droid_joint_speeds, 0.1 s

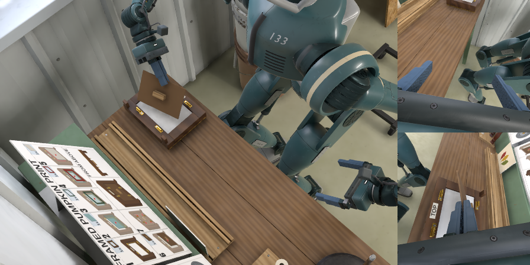R joints 23 69 -33 122 -67 58 -106, 361 -162 129, 4 81 -58, 69 40 61, 2. L joints -52 12 69 130 -67 105 -87, 124 343 105, 38 -74 -56, -91 -41 -7, 110. Torso joints 329. Base. Camera 574 649 1307, -16 -45 -88, -87 49 -9

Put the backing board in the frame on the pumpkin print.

[-0.19, -0.03, -0.01, -0.07, -0.02, -0.14, -0.26, 1.00, 0.00, 0.00, 0.00, 0.00, 0.00, 0.00, 0.00, 0.00, 0.000, 0.000, 0.000, 0.00]
